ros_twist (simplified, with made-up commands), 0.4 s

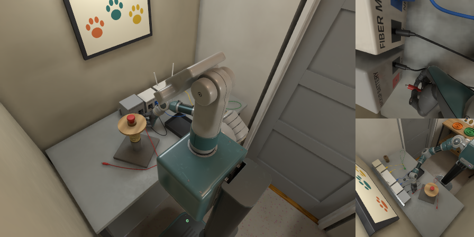R 631 -147 48, 51 84 -18, 0 -21 -98, 0, tips 17 36 106, 18 57 108, 7 45 63, -10 43 56, -22 41 51. Base. Camera -122 278 961, 48 -49 -73, -70 -71 2

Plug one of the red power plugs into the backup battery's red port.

twist: {linear: {x: 0.012, y: 0.001, z: -0.013}, angular: {x: 0.00, y: 0.00, z: 0.00}}
gripper: {position: 0.000}
thumb: {thumb_x: 0.000, thumb_y: -0.005, thumb_z: 0.004}
index: {index_x: -0.001, index_y: 0.007, index_z: 0.004}
middle: {middle_x: 0.000, middle_y: 0.000, middle_z: 0.000}
ring: {ring_x: 0.000, ring_y: 0.000, ring_z: 0.000}
little: {little_x: 0.000, little_y: 0.000, little_z: 0.000}
cmd_vel: {linear: {x: 0.000, y: 0.000}, angular: {z: 0.000}}
